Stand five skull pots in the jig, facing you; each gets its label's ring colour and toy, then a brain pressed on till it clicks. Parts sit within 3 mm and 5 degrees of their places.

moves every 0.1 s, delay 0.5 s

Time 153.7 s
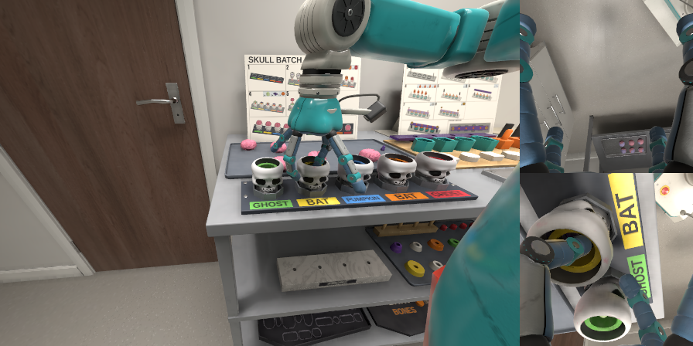C529 R517538321500600500418500442038t500474623i596500608m500526624r404500609e588487336 L372487225501600500575499566126t500573623i573500623m500427623r427500623e377447154 E459529

R499497505
R499498505
R500499505
R500500504
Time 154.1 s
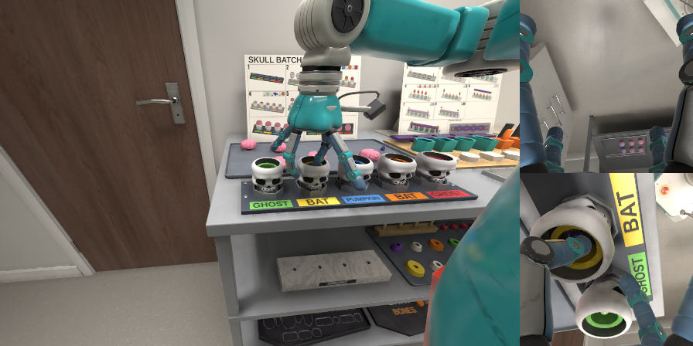C529 R517537322500600500418500442038t500474623i596500608m500526624r404500609e588487336 L372487225501600500575499566126t500573623i573500623m500427623r427500623e377447154 E459529

R499501503
R499501502
R500500502
hold
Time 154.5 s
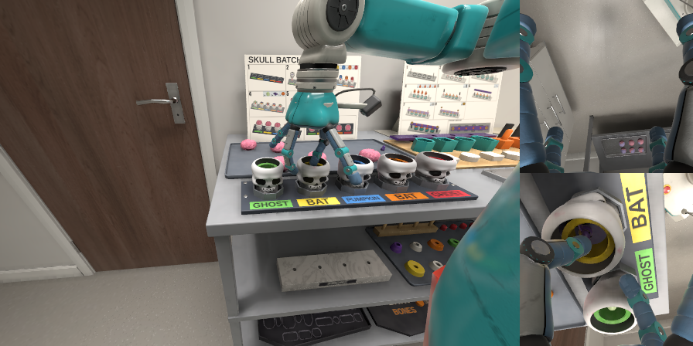C529 R517537325500600500418500442038t500474623i596500608m500526624r404500609e588486336 L372487225501600500575499566126t500573623i573500623m500427623r427500623e377447154 E459529

hold
R501497499
R501495498
R501491498
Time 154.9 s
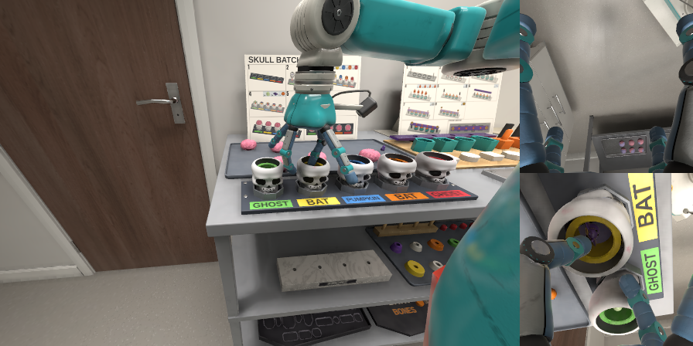C529 R516537326500600500418500442038t500474623i596500608m500526624r404500609e588487336 L372487225501600500575499566126t500573623i573500623m500427623r427500623e377447154 E459529

R501486499
R503481500
R506480502
R509484503
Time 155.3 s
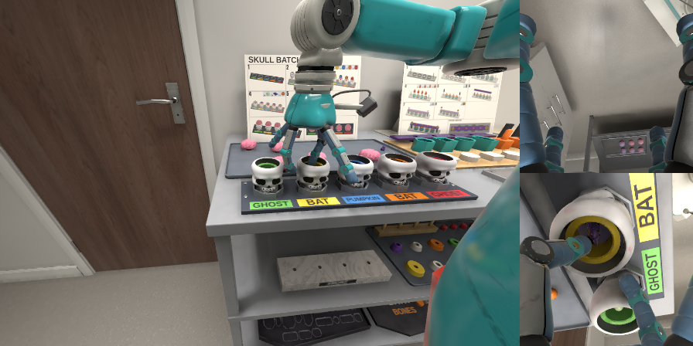C529 R516537326500600500418500442038t500474623i596500608m500526624r404500609e588486336 L372487225501600500575499566126t500573623i573500623m500427623r427500623e377447154 E459529

R511489503
R511494502
R508497502
R504498501
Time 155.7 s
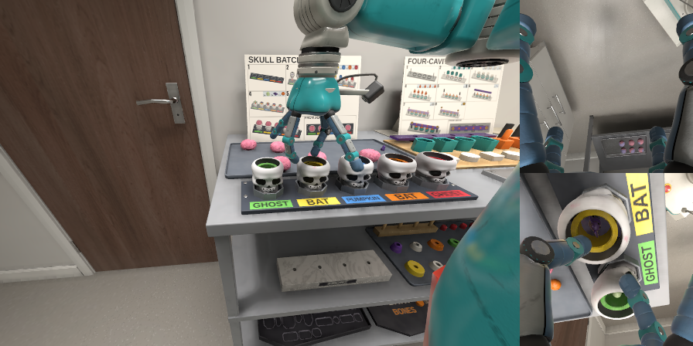C529 R517531326500600500418500442038t500474623i596500608m500526624r404500609e588483336 L372487225501600500575499566126t500573623i573500623m500427623r427500623e377447154 E459529

hold
hold
R493504495t500497500m500503500
R486509490t500496500m500504500
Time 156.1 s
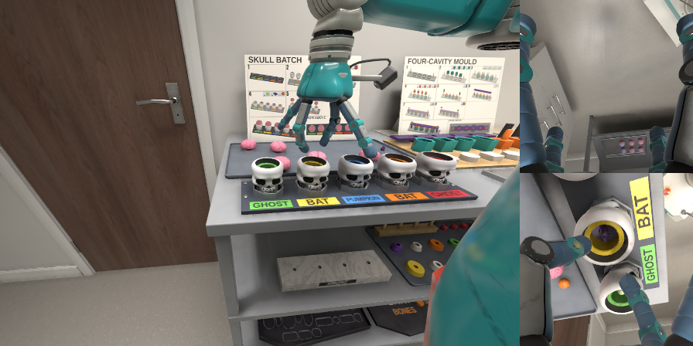C529 R521527327500600500418500442038t500474623i596500608m500526624r404500609e593477334 L372487225501600500575499566126t500573623i573500623m500427623r427500623e377447155 E459529

R483512488
R485513489
R491510493
R497507498
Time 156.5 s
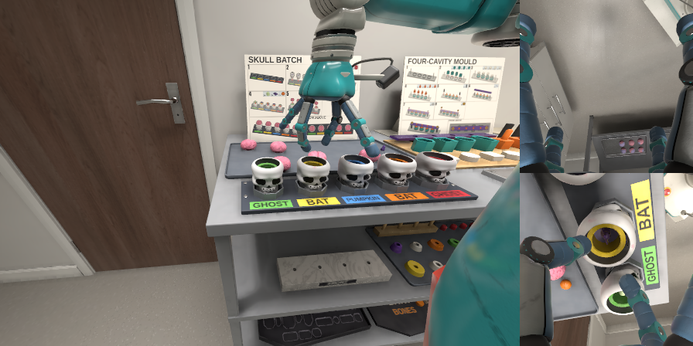C529 R522527328500600500418500442038t500474623i596500608m500526624r404500609e594477334 L372487225501600500575499566126t500573623i573500623m500427623r427500623e377447155 E459529

R500506499
R501506500
R501505500
R500503499
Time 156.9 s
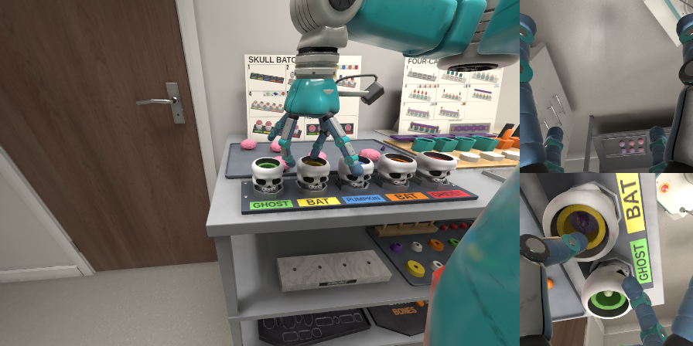C529 R515533323500600500418500442046t500471623i596500608m500529624r404500609e586485337 L372487225501600500575499566126t500573623i573500623m500427623r427500623e377447154 E459529

R499501499
R498500499
R497499498
R497499498
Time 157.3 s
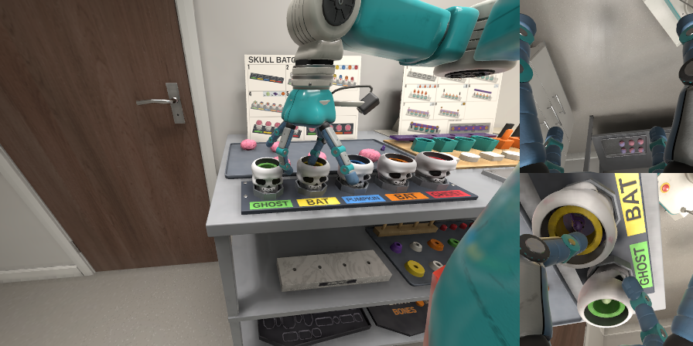C529 R515536323500600500418500442046t500471623i596500608m500530624r404500609e585487337 L372487225501600500575499566126t500573623i573500623m500427623r427500623e377447154 E459529

hold
R500499499
R500499499
hold
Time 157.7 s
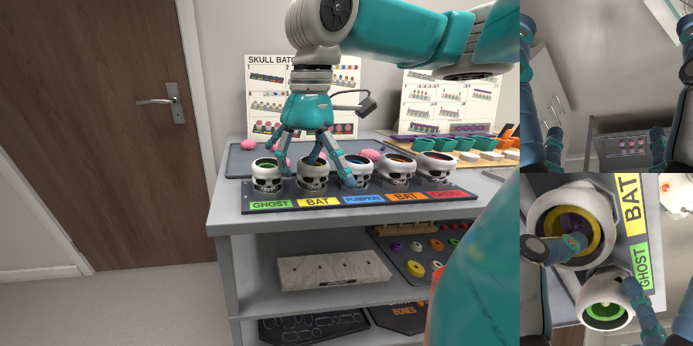C529 R514537323500600500418500442046t500471623i596500608m500530624r404500609e585488337 L372487225501600500575499566126t500573623i573500623m500427623r427500623e377447154 E459529

R503498500
R505497501
R506497502
R506498502
R507499501
R507499501
